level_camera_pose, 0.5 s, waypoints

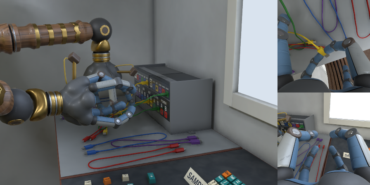R -43 199 774, 85 8 52, 32 70 -64, 55, tips 0 -37 178, 37 0 179, 0 37 178, -37 0 179. L -128 303 986, 0 100 -1, 58 -1 -81, 9, tips 0 14 161, 120 0 175, 0 -15 161, -119 0 176. Base. Camera 1209, -1 23 97, 100 3 0
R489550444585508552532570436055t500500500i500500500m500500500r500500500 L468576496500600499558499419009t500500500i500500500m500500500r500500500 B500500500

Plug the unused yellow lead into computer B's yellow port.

L457565502500600500493500400000t500485488i496500502m500524481r503500501
